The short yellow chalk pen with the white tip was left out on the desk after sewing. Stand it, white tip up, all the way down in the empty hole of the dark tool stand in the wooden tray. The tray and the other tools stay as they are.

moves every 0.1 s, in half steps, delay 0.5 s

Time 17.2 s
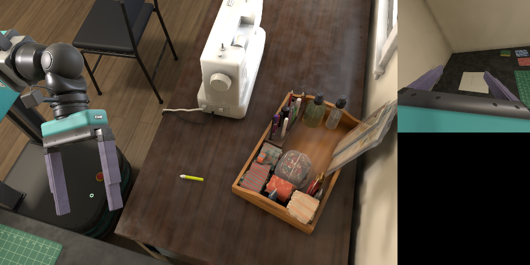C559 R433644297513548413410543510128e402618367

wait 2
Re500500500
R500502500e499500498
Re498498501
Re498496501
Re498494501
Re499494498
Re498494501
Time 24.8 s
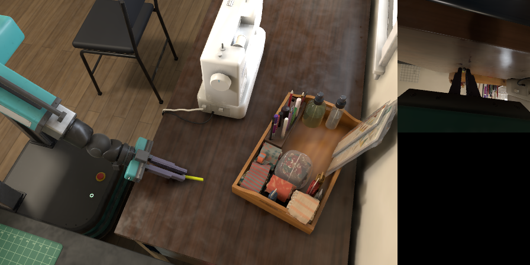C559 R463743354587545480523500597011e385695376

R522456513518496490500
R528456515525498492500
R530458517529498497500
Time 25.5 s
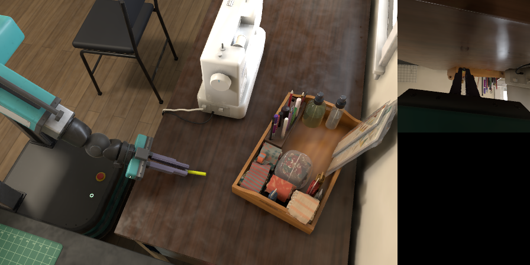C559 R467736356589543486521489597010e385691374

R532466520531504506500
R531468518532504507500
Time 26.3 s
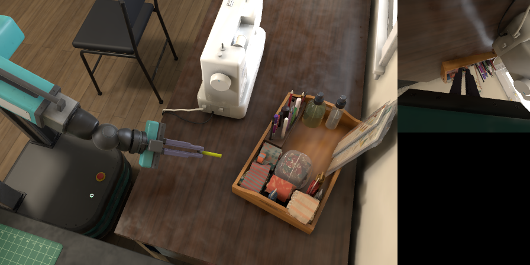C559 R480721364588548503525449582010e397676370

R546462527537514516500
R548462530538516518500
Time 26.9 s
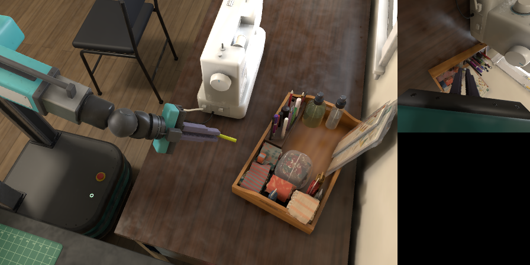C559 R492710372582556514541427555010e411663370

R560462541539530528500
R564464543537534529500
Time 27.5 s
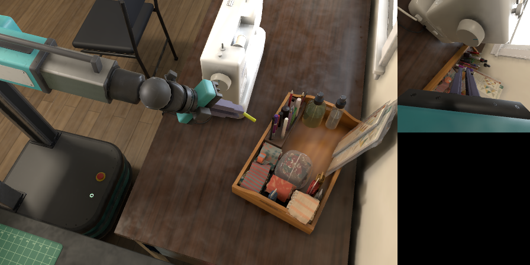C559 R510697383570569521569428509010e435647374

R565484547529548528500
R565492547527550527500
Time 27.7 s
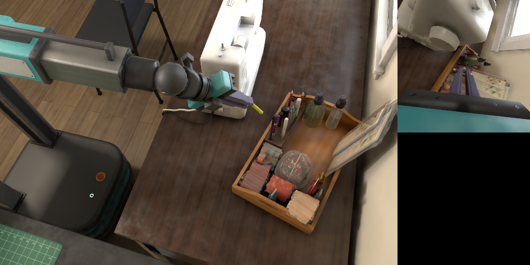C559 R517693387564573522576436490010e445641376

R564500545525552526500
R561514545522554523500
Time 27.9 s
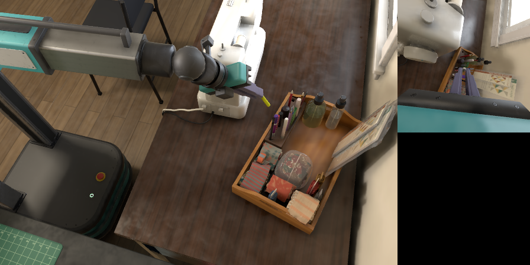C559 R524690392559578522580447471010e455635380

R558528545520556520500
R552548540516554516500
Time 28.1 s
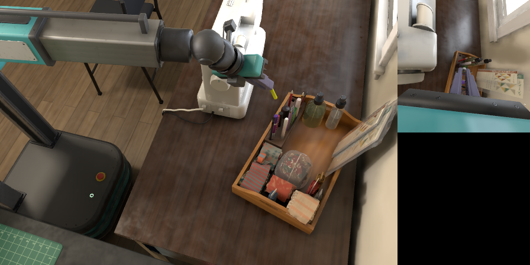C559 R531688397554582520578460452010e466631385

R544564537515550511500
R531570524512540505500
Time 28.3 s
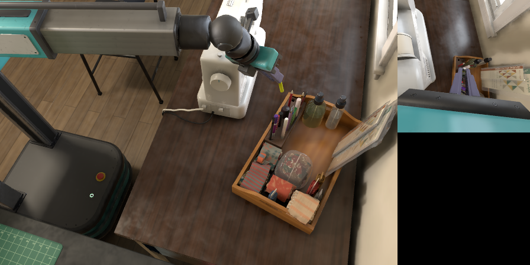C559 R538688402549585519571473435010e476628390

R520568515510530502500
R509562505506520500500
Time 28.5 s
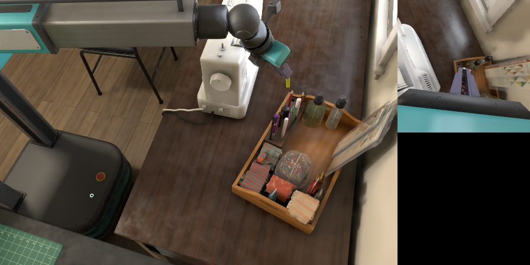C559 R544690407545588516559484420010e485627396

R505550503504514499500
R501540502503508500500
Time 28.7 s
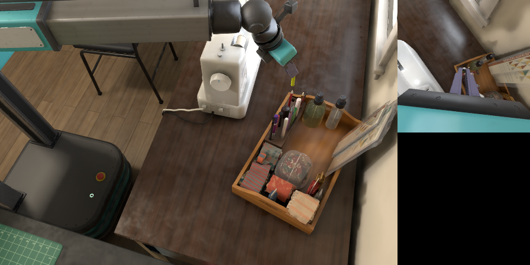C559 R549695411543589512543492410010e493630402

R502528499503506500500
R500520497
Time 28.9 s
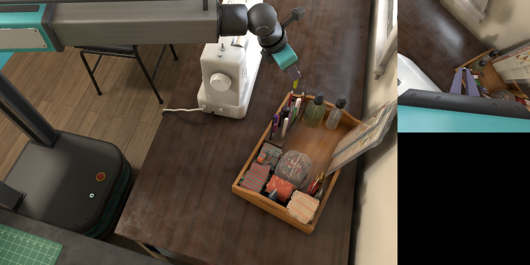C559 R552703414543590510530496405010e497636406

R499514498
R500508500
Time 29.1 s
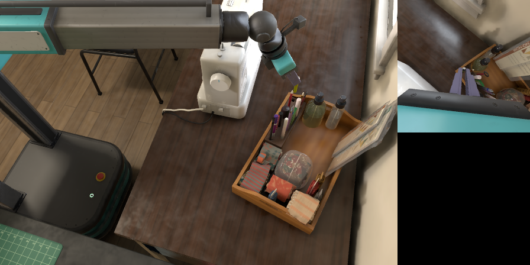C559 R553709414543590509524498403010e498642408

hold
hold
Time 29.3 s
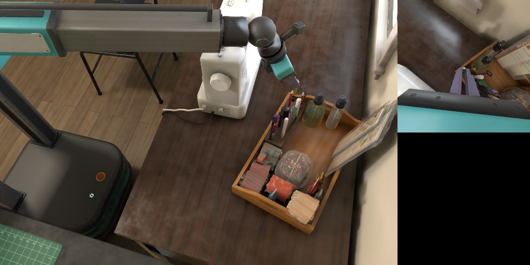C559 R554713414544590509521500402010e498647408

hold
hold
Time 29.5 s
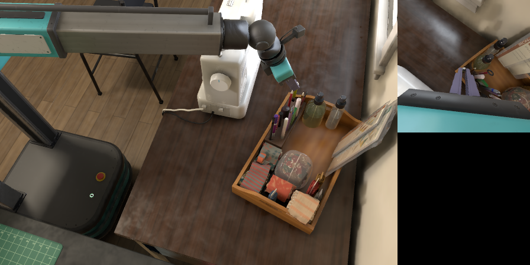C559 R554715414544590509520500402010e498649408

R500502500
R499504498
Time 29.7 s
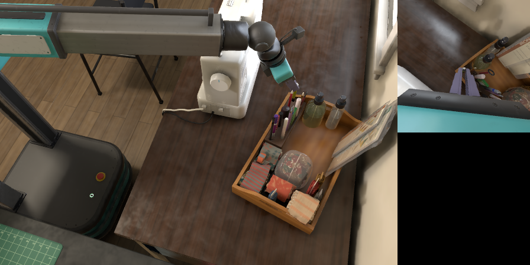C559 R554716414544590509520500402010e498650408

R500508497
R500508497
R500510500
R500510500
R500510500
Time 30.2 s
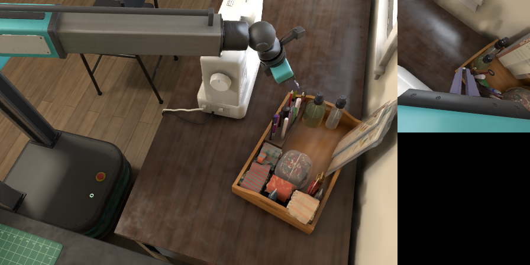C559 R554716414544590509520500402010e498650408

R500510500
R500512500
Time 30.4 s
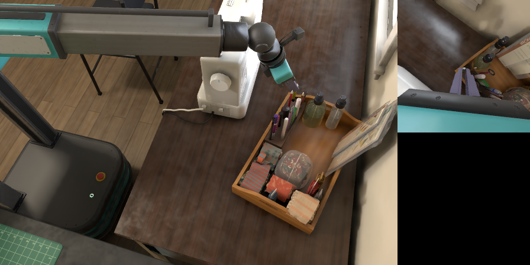C559 R553717414544590509520500402010e498650408

R500512500
R500512500
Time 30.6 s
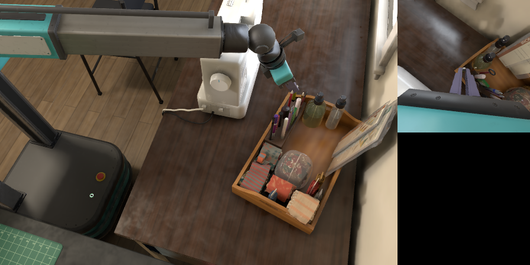C559 R554718414544590509520500402010e498651407

R500512500
R500510500
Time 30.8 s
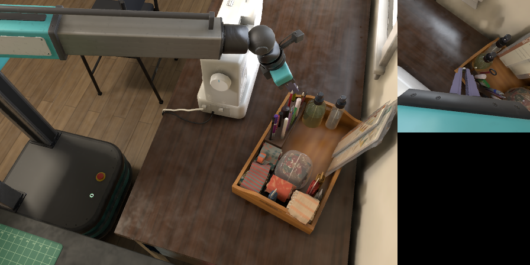C559 R554719414544589509520500402010e498652407

R500510500
R500510500
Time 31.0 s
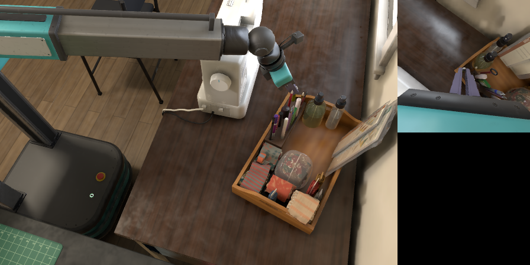C559 R554720414544589509520500402010e498653408

R500510500
R500510500
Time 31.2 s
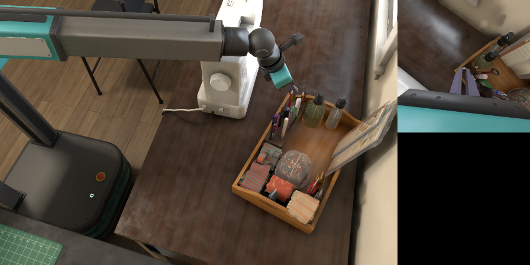C559 R554721414544589509520500402010e498655407

R500510500
R500510500
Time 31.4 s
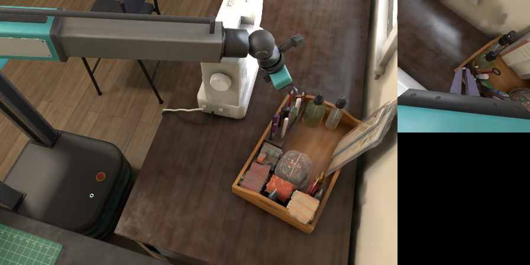C559 R554723414544590509520500402010e498656408

R500512500
R500512500
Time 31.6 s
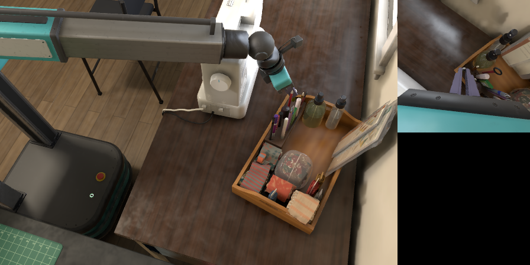C559 R554724414544590509520500402010e498657408

R500512500
R500508500
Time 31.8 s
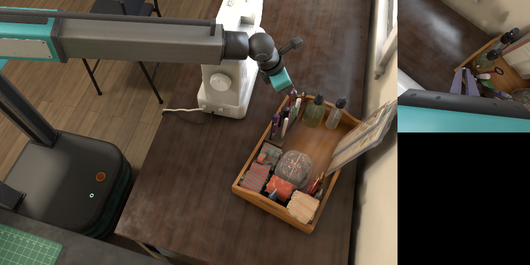C559 R554725414544590509520500402010e498658408

R500504500
hold
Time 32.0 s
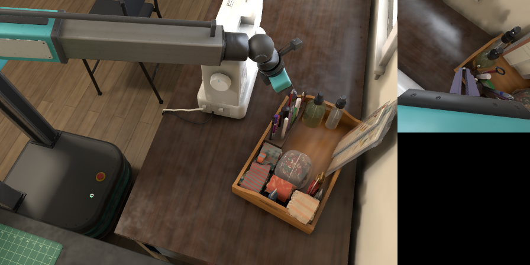C559 R554726414544589509520500402010e498659408

hold
R500500500500502500510
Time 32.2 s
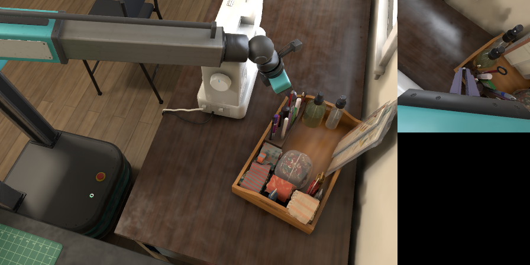C559 R554727414544589509520500402010e498660408

R500500500500502500504
R498498501500500500500
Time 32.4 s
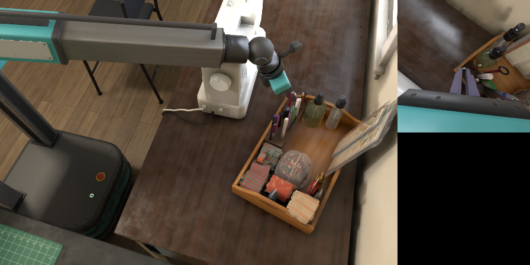C559 R554728414544589509520500402010e498661408

R497486500
R496470501
R491448502
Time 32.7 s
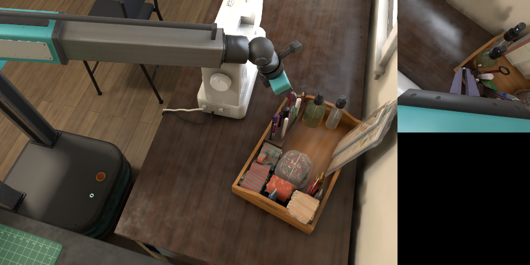C559 R554728414544589509520500402010e498661408

R487430506
R484416506
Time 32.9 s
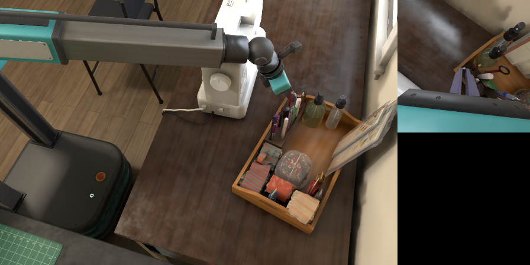C559 R554728414544589509519500402010e498661408

R480414504500500500519
R480416501
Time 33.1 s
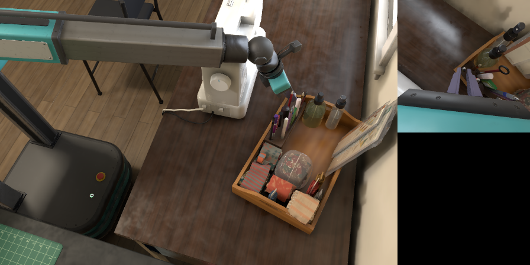C559 R553727414544589509519500402015e498660408

R480422498500500500530
R482438497
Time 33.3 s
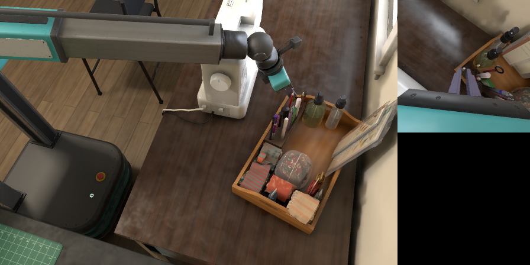C559 R553723414544590509519500402014e497656408

R487456497
R493480498
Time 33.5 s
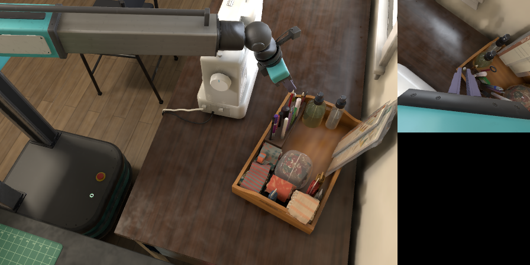C559 R551714415544589509519500402014e495648408

R499492498
hold
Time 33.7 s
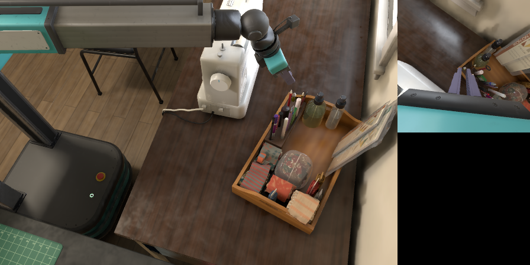C559 R549705415544589509519500402014e493640409

hold
hold
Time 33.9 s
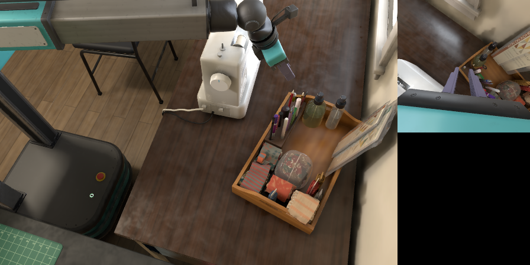C559 R547697414544589509519500402042e491633408

hold
hold
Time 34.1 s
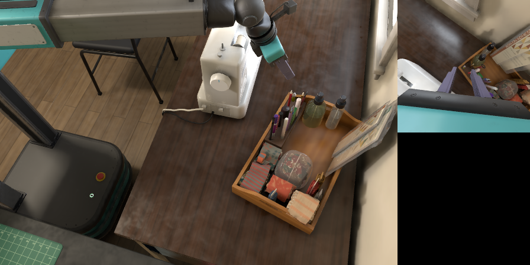C559 R546695414544589509519500402044e490631408

hold
hold
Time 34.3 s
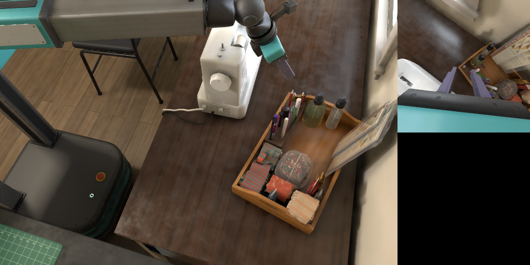C559 R546695414544589509519500402044e490631408

hold
hold
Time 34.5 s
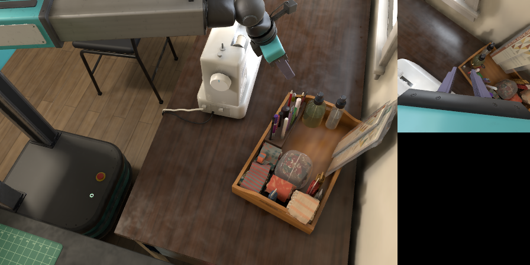C559 R546695414544589509519500402044e490631408

hold
hold
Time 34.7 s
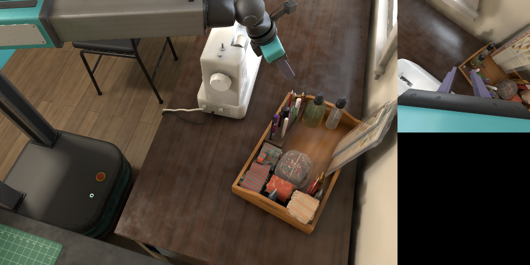C559 R546695414544589509519500402044e490631408

hold
hold
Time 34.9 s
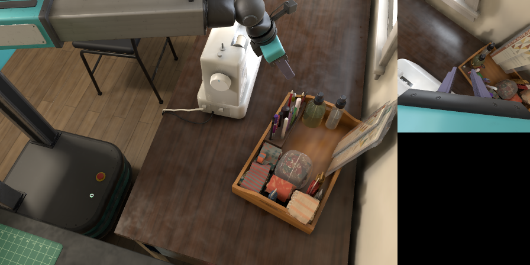C559 R546695414544589509519500402044e490631408

hold
hold
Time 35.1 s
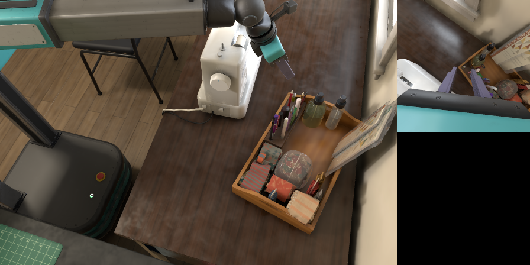C559 R546695414544589509519500402044e490631408

hold
hold
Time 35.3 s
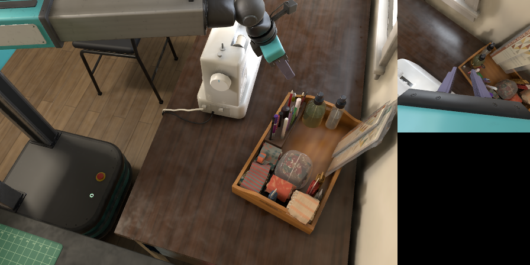C559 R546695414544589509519500402044e490631408

hold
hold
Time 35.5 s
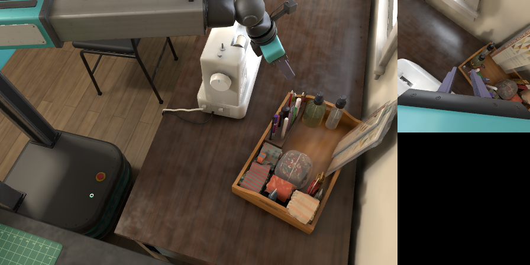C559 R546695414544589509519500402044e490631408

done
